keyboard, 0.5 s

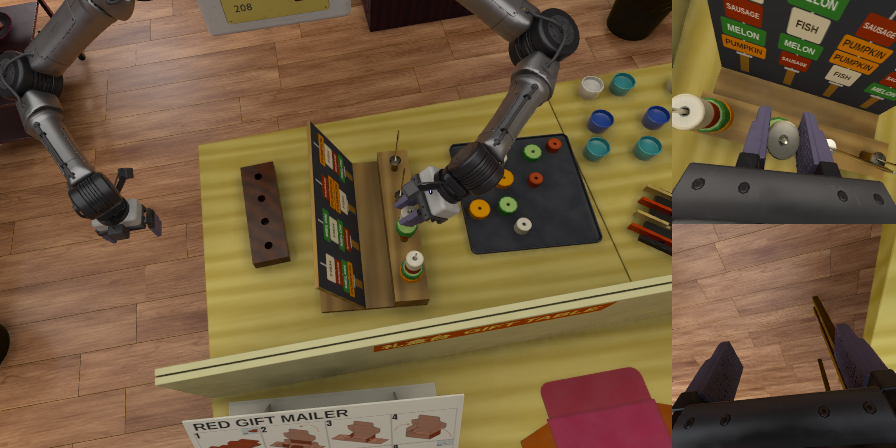R -519 959 428, 0 100 0, 99 0 15, 94. L 98 855 407, -66 74 -13, -20 0 98, 28. Base. Camera 1047, -5 91 41, 100 5 0

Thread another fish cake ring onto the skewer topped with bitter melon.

L> f32 x2
